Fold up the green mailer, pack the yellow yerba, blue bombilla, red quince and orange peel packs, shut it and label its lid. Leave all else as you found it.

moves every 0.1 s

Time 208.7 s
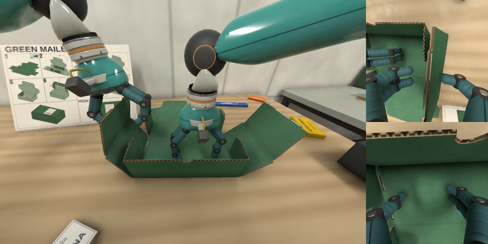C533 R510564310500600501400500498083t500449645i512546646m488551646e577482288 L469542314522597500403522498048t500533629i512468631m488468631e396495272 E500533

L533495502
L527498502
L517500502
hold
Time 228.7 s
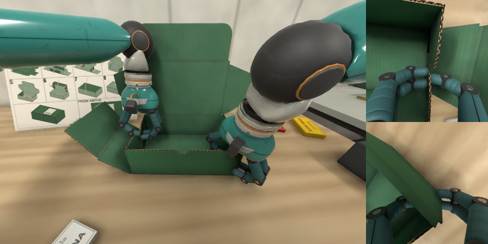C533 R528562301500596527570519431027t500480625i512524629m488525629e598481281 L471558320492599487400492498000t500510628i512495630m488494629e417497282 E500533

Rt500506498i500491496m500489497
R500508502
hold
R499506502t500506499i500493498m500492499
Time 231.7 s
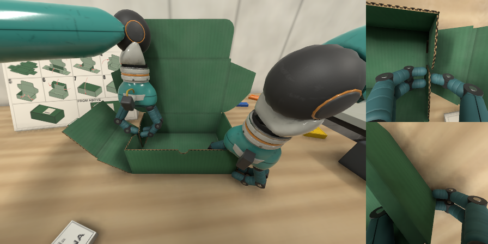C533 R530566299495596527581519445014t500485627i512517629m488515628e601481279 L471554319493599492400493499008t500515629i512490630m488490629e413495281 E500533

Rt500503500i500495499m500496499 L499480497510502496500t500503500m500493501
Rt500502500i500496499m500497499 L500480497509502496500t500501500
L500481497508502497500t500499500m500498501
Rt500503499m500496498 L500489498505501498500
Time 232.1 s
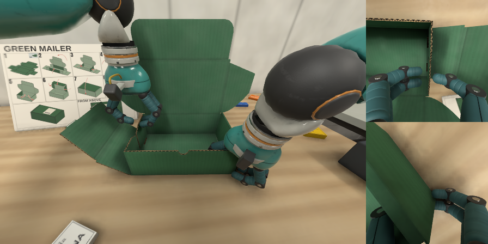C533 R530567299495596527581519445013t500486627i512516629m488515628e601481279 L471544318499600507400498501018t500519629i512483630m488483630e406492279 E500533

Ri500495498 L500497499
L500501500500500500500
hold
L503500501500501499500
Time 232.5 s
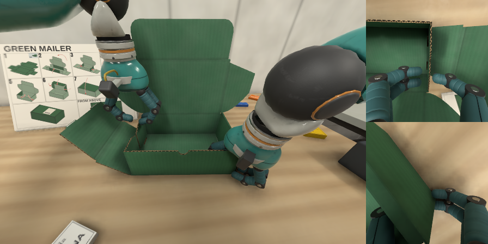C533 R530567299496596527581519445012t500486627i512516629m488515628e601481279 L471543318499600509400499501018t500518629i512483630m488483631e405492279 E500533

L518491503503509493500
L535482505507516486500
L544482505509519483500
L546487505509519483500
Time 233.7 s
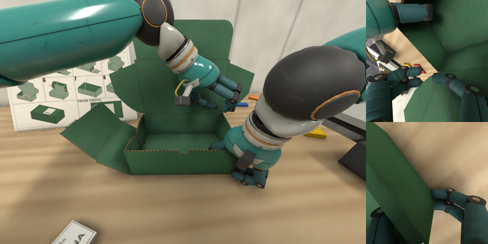C533 R530567299496596527581519445012t500486627i512516629m488515628e601481279 L528537324566573516439540568018t500518629i512483630m488483631e424506280 E500533

L527512502
L509505501
L500501501500500499500
hold
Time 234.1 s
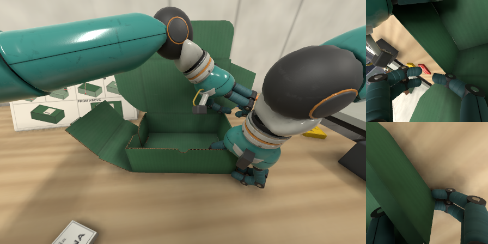C533 R530567299496596526581519445012t500486627i512516629m488514628e601481279 L535540324568571516441540570018t500518629i512483630m488483631e430508280 E500533

hold
L501500501500502500500t500501501
Rt500502500i500496499m500496498 L502499501500504500500
L502499501
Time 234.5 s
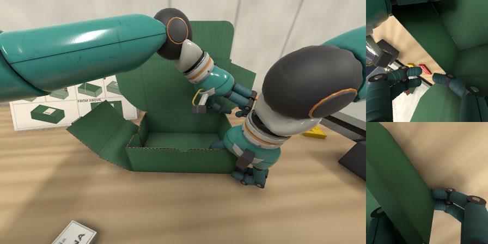C533 R530567299496596526581519445012t500486628i512516629m488514628e601481279 L536539324569571515443541572018t500518630i512483630m488483631e430507280 E500533

hold
L501500501499501500500
hold
L500500500500501500500
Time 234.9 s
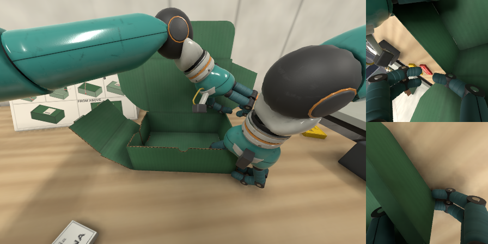C533 R530567299496596526581519444012t500486628i512516629m488514628e601481279 L536539324569571514444541572018t500519630i512483630m488483631e431507280 E500533

hold
L500501501t500500499
hold
L500502501
L500504501
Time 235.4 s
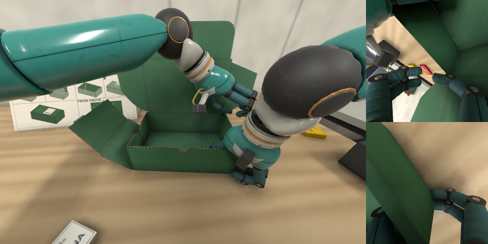C533 R530567299496596526581519444012t500486628i512516629m488514628e601481279 L536539324569571514444541572018t500518629i512483630m488483631e430507280 E500533

L500506500
L500507500
L500506501
L500506501
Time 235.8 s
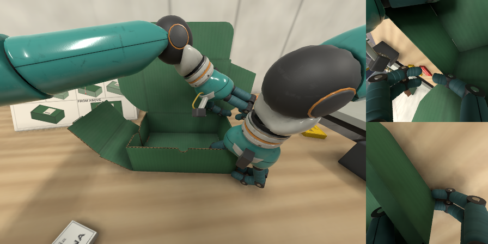C533 R530567299496596526581519444012t500486628i512516629m488514628e601481279 L536542324569571514444541572018t500518629i512483630m488483631e431508280 E500533

L500506500t500500501
L500506500
L500506500
R500500500500500500500 L500500500500500500500
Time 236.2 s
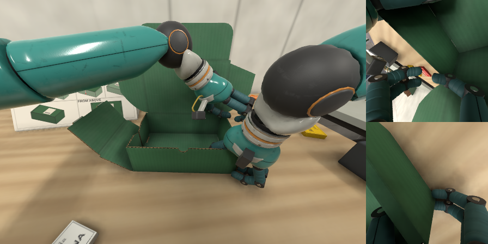C533 R530567299496597526581518444012t500486628i512516629m488514628e601481279 L536543324569571514444540572017t500517629i512483630m488483631e431509279 E500533

hold
hold
Rt500504499i500495499m500495498
hold
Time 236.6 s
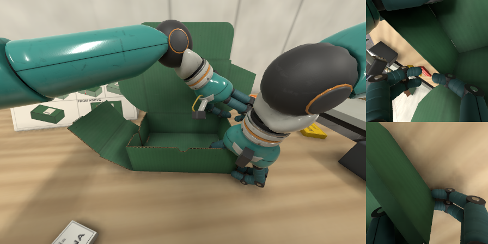C533 R530567299496597525581518444011t500486628i512516629m488514628e600480279 L536543324569571514444540572017t500517630i512483630m488483631e431509279 E500533

Lt500501500
hold
L500500500499501500500t500501500
L497498500t500501500
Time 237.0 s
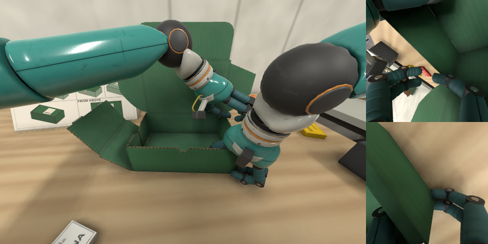C533 R530567299496597525581518444010t500487629i512515630m488513628e600480279 L536543324569571514444541572018t500518630i512483630m488483631e431509279 E500533

L493498500t500501500
L488499501
Rt500502499i500497499 L488500501
Rt500503498
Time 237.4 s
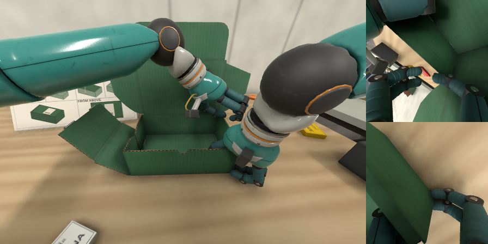C533 R530567299496597525581518444009t500487629i512514630m488512628e600480279 L532542324569571513444541572018t500518630i512483630m488483631e427509279 E500533

Ri500497498
Rt500505497i500495498m500495498
hold
L499501501
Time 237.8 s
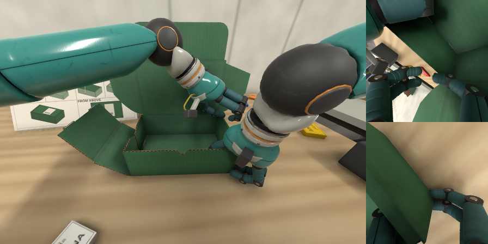C533 R530567299496597525581518444008t500487629i512514630m488512628e600480279 L532542324569571513444541572018t500518630i512483630m488483631e427509278 E500533

L499504501
L498507501
L498508501
L498508501
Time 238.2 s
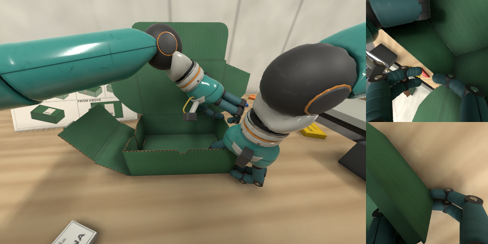C533 R530567299496597525581518444008t500487629i512513630m488511628e600480279 L531544324569571514444541572018t500518629i512483630m488483631e427510278 E500533

L498509501
L498510501
L499510501t500503502
L498512501
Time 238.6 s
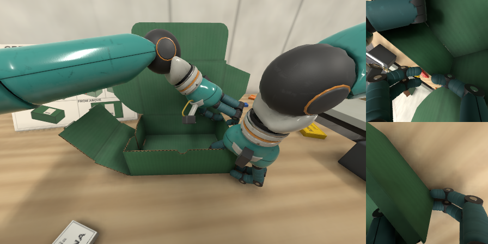C533 R530567299496597525581518444008t500487629i512513630m488511628e600480279 L531546324569571514444541572016t500516627i512482631m488483631e426511277 E500533

L498514500t500504503
L498515500t500506505
L498517500
L497519500i500501500
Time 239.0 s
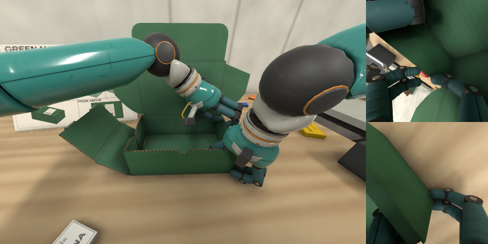C533 R530567299496597525581517444007t500488628i512513630m488511628e600481280 L531547324570570515444541572016t500515626i512481630m488483631e426511277 E500533

L497520500t500503503i500503500m500502499
L497520499t500501502i500505499m500504498
L497520499t500499501i500507499m500505498
Lt500499501i500508499m500504498
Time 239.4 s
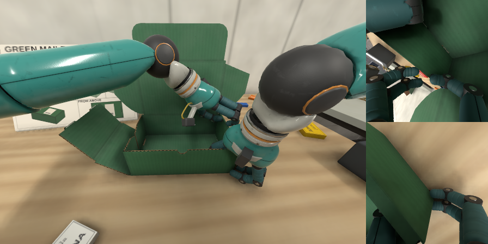C533 R530567299496597525581517444006t500489628i512513630m488511628e600481280 L530547325570570515444541572014t500513625i512479629m488485629e426512277 E500533

L497520498
hold
Rt500502499i500495497m500497499 Lt500501502
L497520498i500508500m500500501
Lm500499501
L497521498t500502503
Li500507500
Lt500503503
hold
Li500507501
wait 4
L497521497
L497522497
hold
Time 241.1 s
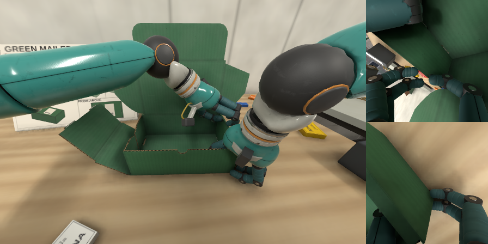C533 R530567299496597525581517444006t500489628i512513630m488511628e600480280 L530547325570569515444542571012t500512624i512477628m488487629e426512277 E500533

hold
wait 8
L497506499500501501500
L495509498500502502500
Ri500494496 L495503498
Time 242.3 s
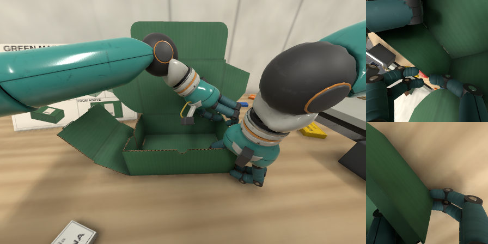C533 R530566299496597525581517444006t500489628i512513630m488511628e600480280 L530546324570570514444542571013t500513626i512478630m488487629e425511277 E500533

L496496498t500503503m500499501
L502496498
Rt500504499i500494497m500497499 L507498498
Rt500503500i500495498m500498500 L507501497
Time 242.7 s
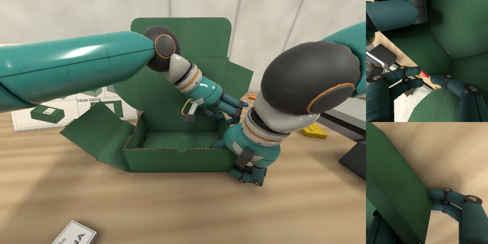C533 R530566299496597525581518444005t500489628i512512629m488510628e600480279 L531545324569571514444541572013t500514627i512481632m488487630e426510277 E500533

Rt500503499i500494497 L503502498t500503502i500503499m500497501
Rm500497499 Lt500501501m500499500
Rt500504498i500493496 Lt500501501
L500504500
L500506500m500500501
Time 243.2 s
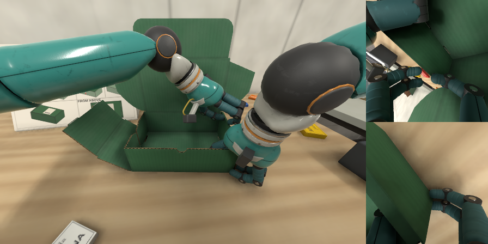C533 R530566299496597525581518444004t500490629i512512629m488509628e601480279 L531545323570571514444541572014t500516628i512483631m488486630e426510277 E500533

L499508499
L499511499
L498513498i500501500
L499514497
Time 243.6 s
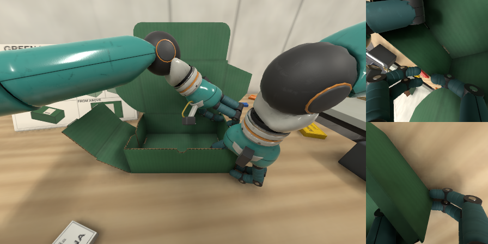C533 R530567299496597524581518444004t500490629i512512629m488510628e601480279 L531546324570570514444541572015t500515627i512481631m488485631e426511277 E500533

L499515497
L498517497
L498519497
L497520496499501502500
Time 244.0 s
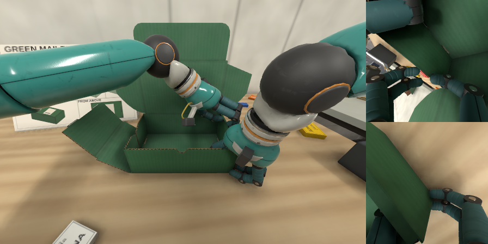C533 R530567299496597524581517443004t500490629i512512629m488510628e601480279 L531547324571569514445542572014t500514626i512479630m488485631e426512277 E500533

L497521496
Lt500502503m500501499
L497522495i500506501
Lt500502503m500502499
Li500507501
Lt500501502i500508500
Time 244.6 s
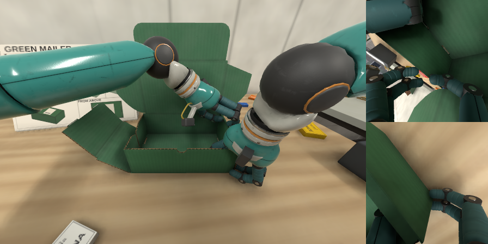C533 R530567299496597524581517443004t500490629i512512629m488510628e601480279 L531547325571569514445543572013t500513625i512478629m488487630e426512277 E500533

Lt500501503
hold
Li500508501
hold
hold
Lt500502503
hold
Li500507501
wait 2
L499502499
L498502497
L500494497
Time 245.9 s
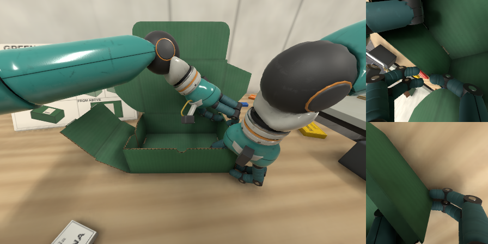C533 R530566299496597524581517444004t500490629i512512629m488510628e600480279 L530546324570571513444542572013t500514627i512480631m488487630e426511277 E500533

L501486497t500502502m500499500
L506486498
Rt500503498i500494497m500498500 L508495498t500504502i500501500m500496501
L507502498t500503501i500499500
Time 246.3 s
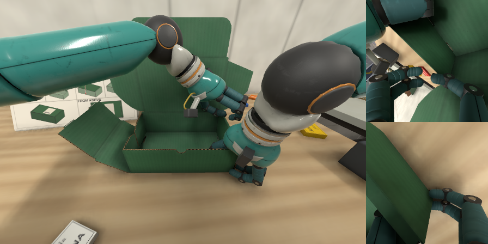C533 R530566299496597526581518444004t500489629i512512629m488509628e601480279 L532542323569571513445541572014t500516629i512484630m488486630e427509279 E500533

hold
L500502500
hold
R500500500 L501498500
L503493502500499498500
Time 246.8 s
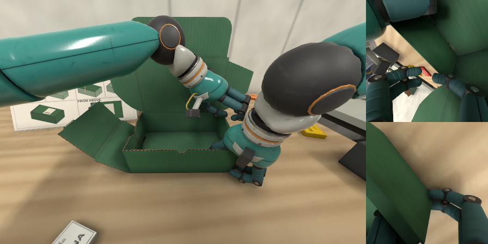C533 R530566299496597526581518444004t500489629i512511629m488509628e601480279 L533541323570571513445541572017t500518629i512483630m488483631e428509279 E500533

L504491503499499497500
L502496502
Ri500495497
Rt500503499i500496498m500499500 L500501500
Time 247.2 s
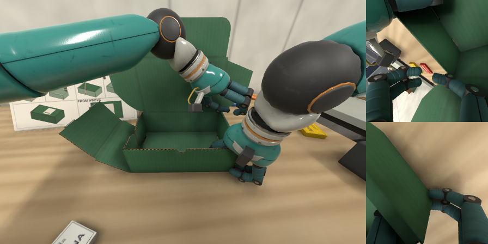C533 R530566299496597525581518444004t500489629i512511630m488509628e601480279 L534538324571569514445543572017t500518629i512483630m488483631e428508279 E500533

hold
hold
L499503499
L499505498
L499506497
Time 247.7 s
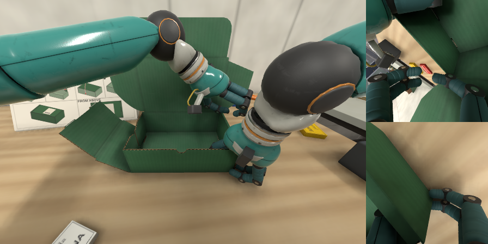C533 R530566299496597525581518444004t500489629i512511630m488509629e601480279 L534539324571569514445543572017t500518629i512483630m488483631e428509279 E500533

L499505497
L498505498
L499505498
L499506498
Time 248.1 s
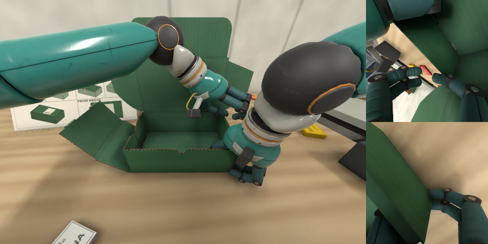C533 R530566299496597525581518444004t500489629i512511630m488509629e601480279 L533541323571569513445543572017t500518629i512483630m488483631e427510278 E500533

L500506499
L500506500
L500506500
L500507500
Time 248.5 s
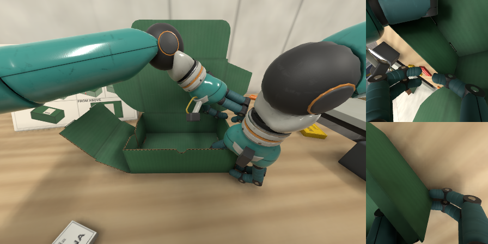C533 R530566299496597525581518444004t500489629i512512630m488509629e601480279 L533543323571569514445543572017t500517629i512483630m488483631e427511277 E500533

R500500500500500500500t500504497i500495497m500498499 L500499500
L500498499t500501501
hold
hold
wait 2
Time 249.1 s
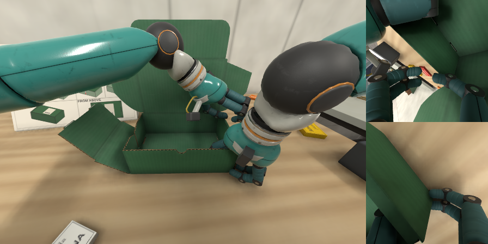C533 R530566299496597525581518444004t500490629i512512630m488509629e601480279 L533543323571569513445543572018t500518629i512483630m488483631e427510278 E500533

Rt500502498i500496498m500499500
L500503500
L499506500
Rt500503498m500498500 L499508499
Rt500504497i500495497m500497499 L499509499
